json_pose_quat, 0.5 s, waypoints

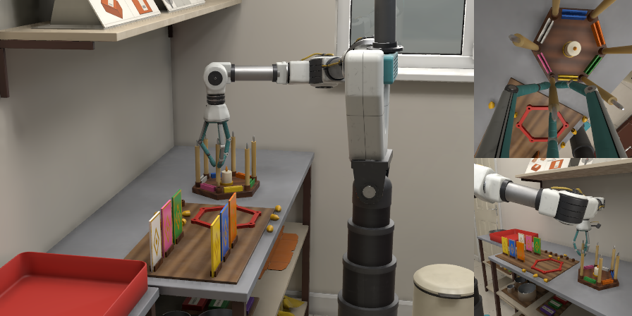R 549 -383 122, -1 -1 -100, -100 -9 1, 12, tips 0 -13 200, 11 6 200, -11 5 200. Base. Camera -195 1854 793, 28 -92 -27, -96 -29 -1
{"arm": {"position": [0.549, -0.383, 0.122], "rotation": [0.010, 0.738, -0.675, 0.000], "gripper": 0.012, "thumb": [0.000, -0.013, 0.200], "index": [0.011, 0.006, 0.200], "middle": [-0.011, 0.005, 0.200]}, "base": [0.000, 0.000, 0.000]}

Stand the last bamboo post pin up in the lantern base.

{"arm": {"position": [0.549, -0.384, 0.109], "gripper": 0.000, "thumb": [0.000, -0.005, 0.197], "index": [0.003, 0.000, 0.197], "middle": [-0.004, -0.001, 0.197]}}
